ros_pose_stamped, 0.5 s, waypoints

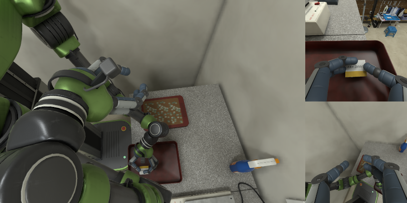R 399 -175 1460, 55 57 -61, 48 -82 -32, 33, tips 0 -26 145, 12 25 147, -12 25 147. L 365 -317 903, -11 -75 -65, -99 16 -2, 23, tips 0 24 129, 12 -5 130, -12 -28 130. Camera 431 -369 1732, 2 46 -89, 99 -12 -4
right_pose: {position: {x: 0.3986, y: -0.1747, z: 1.4596}, orientation: {x: -0.881, y: -0.169, z: -0.363, w: 0.252}}
right_gripper: {position: 0.0332}
right_thumb: {thumb_x: 0.0000, thumb_y: -0.0255, thumb_z: 0.1452}
right_index: {index_x: 0.0115, index_y: 0.0248, index_z: 0.1470}
right_middle: {middle_x: -0.0115, middle_y: 0.0248, middle_z: 0.1470}
left_pose: {position: {x: 0.3648, y: -0.3169, z: 0.9031}, orientation: {x: 0.585, y: -0.696, z: 0.277, w: 0.311}}
left_gripper: {position: 0.0234}
left_thumb: {thumb_x: 0.0000, thumb_y: 0.0236, thumb_z: 0.1288}
left_index: {index_x: 0.0115, index_y: -0.0054, index_z: 0.1300}
left_middle: {middle_x: -0.0115, middle_y: -0.0283, middle_z: 0.1304}

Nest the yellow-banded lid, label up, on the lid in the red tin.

right_pose: {position: {x: 0.3989, y: -0.1752, z: 1.4594}, orientation: {x: -0.881, y: -0.168, z: -0.363, w: 0.252}}
right_gripper: {position: 0.0334}
right_thumb: {thumb_x: 0.0000, thumb_y: -0.0258, thumb_z: 0.1452}
right_index: {index_x: 0.0115, index_y: 0.0247, index_z: 0.1470}
right_middle: {middle_x: -0.0115, middle_y: 0.0247, middle_z: 0.1470}
left_pose: {position: {x: 0.3664, y: -0.3189, z: 0.8943}, orientation: {x: 0.599, y: -0.688, z: 0.262, w: 0.315}}
left_gripper: {position: 0.0210}
left_thumb: {thumb_x: 0.0000, thumb_y: 0.0222, thumb_z: 0.1279}
left_index: {index_x: 0.0115, index_y: -0.0053, index_z: 0.1301}
left_middle: {middle_x: -0.0115, middle_y: -0.0266, middle_z: 0.1300}
